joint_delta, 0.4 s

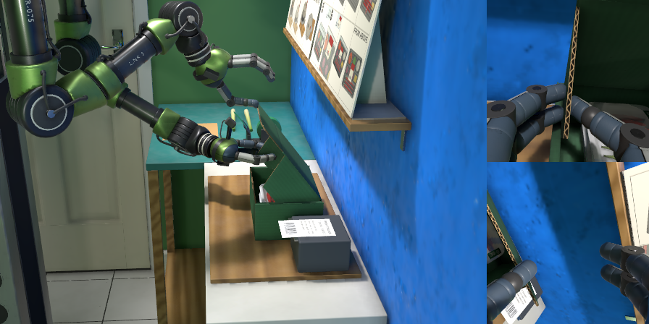R joints -33 -6 125 -6 -94 40, 513 -33 353, 90 0 -44, 43 -22 88, 59, tips 0 -38 145, 12 38 147, -12 38 146. L joints -11 -8 68 122 -38 -37, 552 90 141, 99 -4 -15, -4 -100 0, 0, tips 0 6 143, 12 -9 146, -12 -10 146. Torso joints 795. Base. Camera 395 -1361 724, 6 92 -38, 100 -6 0

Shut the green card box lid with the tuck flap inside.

R483562399437471431499t500501500i500500499m500500500 L502500499496501503501t500488493i500512495m500505498 B500500500
